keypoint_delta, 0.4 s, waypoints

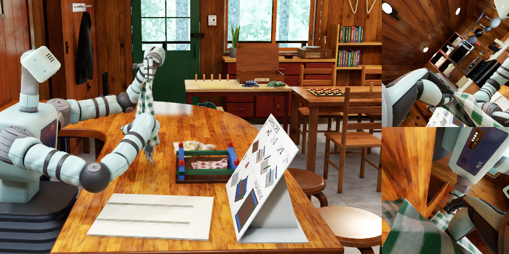R -204 471 1783, 24 33 91, -97 0 26, 64, tips 12 1 104, 18 78 105, 3 78 105. L -158 259 1777, 0 71 -70, -1 70 71, 0, tips 12 -30 105, 18 -39 104, 3 -38 105. Base. Camera 1626, 0 24 97, 100 0 0

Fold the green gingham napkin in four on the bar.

R504505514504498499496498501t500500500i500499500m500500500 L500499499500501500500501500t504469484i497517490m501509494 B500501500
